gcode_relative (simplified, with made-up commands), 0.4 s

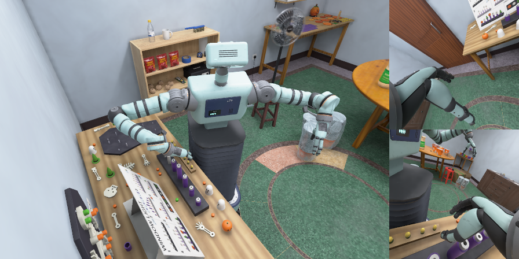R 283 -236 147, -38 17 -91, 42 91 0, 40, tips 12 12 105, 20 65 106, 5 66 105. L 420 349 251, 0 0 -100, -91 42 0, 81, tips 13 10 103, 18 -89 104, 3 -90 105. Base. Camera 1024 -296 957, -75 12 -65, 17 99 -2

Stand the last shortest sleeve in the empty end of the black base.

T1 G91 G1 X-20.6 Y-39.6 Z0.1 A2.6 B4.7 C-12.4 S41.3
T1 M100 (index) 0.0 1.0 0.0
T1 M100 (middle) 0.0 1.0 0.0
T2 G91 G1 X0.1 Y0.3 Z-0.1
